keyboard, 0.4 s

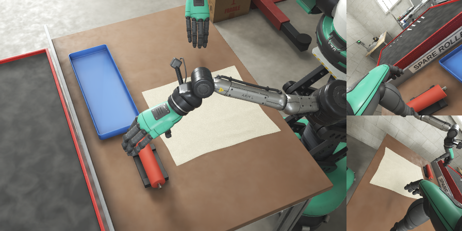R 95 837 999, 0 100 -1, 6 -1 -100, 96, tips 15 -11 123, 21 105 125, 4 106 125, -12 105 122, -28 103 103. L -65 807 547, -16 99 -6, 91 17 38, 96, tips 15 11 123, 21 -105 124, 4 -105 125, -12 -104 122, -28 -103 103. Base. Camera 948, 0 79 61, 100 0 0

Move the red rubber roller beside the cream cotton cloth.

R> x10 thumb 0 3 -1 index 0 -6 0 middle 0 -6 -1 ring 0 -6 0 little 0 -3 2 L> a1 f50 w1 x16 thumb 0 -7 0 index 0 9 0 middle 0 14 0 ring 0 6 0 little 0 6 3
